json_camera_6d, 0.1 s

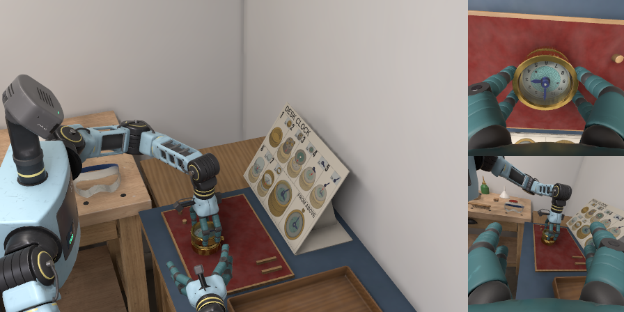R -77 245 1458, -19 -49 85, 96 -29 5, 112, tips 19 -66 131, 19 66 131, -19 66 131, -19 -66 131. L -82 217 1849, 0 84 55, -39 -50 77, 72, tips 19 43 131, 19 -45 131, -19 -45 131, -19 43 131. Base. Camera 1277, 0 -83 -56
{"right": {"position": [-0.077, 0.245, 1.458], "rotation": [-0.227, -0.823, -0.521, 0.955, -0.292, 0.046], "gripper": 0.112, "thumb": [0.019, -0.066, 0.131], "index": [0.019, 0.066, 0.131], "middle": [-0.019, 0.066, 0.131], "ring": [-0.019, -0.066, 0.131]}, "left": {"position": [-0.082, 0.217, 1.849], "rotation": [-0.923, 0.211, -0.323, -0.386, -0.504, 0.772], "gripper": 0.072, "thumb": [0.019, 0.043, 0.131], "index": [0.019, -0.045, 0.131], "middle": [-0.019, -0.045, 0.131], "ring": [-0.019, 0.043, 0.131]}, "base": [0.000, 0.000, 0.000]}

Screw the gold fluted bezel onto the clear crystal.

{"right": {"position": [-0.077, 0.245, 1.458], "rotation": [-0.229, -0.823, -0.520, 0.955, -0.294, 0.045], "gripper": 0.112, "thumb": [0.019, -0.066, 0.131], "index": [0.019, 0.066, 0.131], "middle": [-0.019, 0.066, 0.131], "ring": [-0.019, -0.066, 0.131]}, "left": {"position": [-0.082, 0.214, 1.848], "rotation": [-0.923, 0.211, -0.323, -0.386, -0.508, 0.770], "gripper": 0.057, "thumb": [0.019, 0.026, 0.129], "index": [0.020, -0.018, 0.129], "middle": [-0.018, -0.018, 0.128], "ring": [-0.018, 0.017, 0.128]}, "base": [0.000, 0.000, 0.000]}
